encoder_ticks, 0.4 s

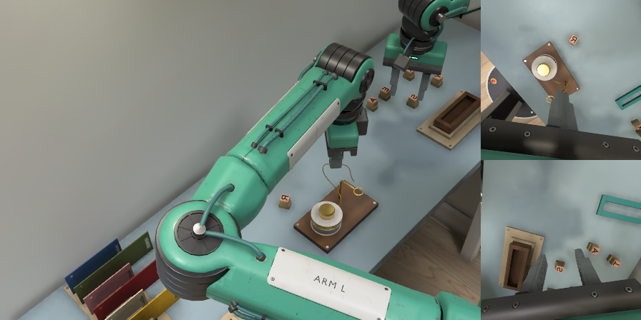R joints 95 65 -89 127 -85 92 136, 451 -282 897, 1 1 -100, 96 29 1, 44. L joints 102 20 -89 111 101 -91 129, 460 -4 945, 1 0 -100, 60 -80 0, 0. Torso joints 509. Camera 131 640 1785, 42 -50 -76, -81 -58 -7
3132,2783,1031,3496,1079,3096,3596,44,3207,2273,1034,3314,3202,1017,3511,0,509

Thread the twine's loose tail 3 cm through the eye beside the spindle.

3132,2783,1031,3496,1078,3096,3595,44,3213,2300,1043,3335,3214,1006,3507,0,509
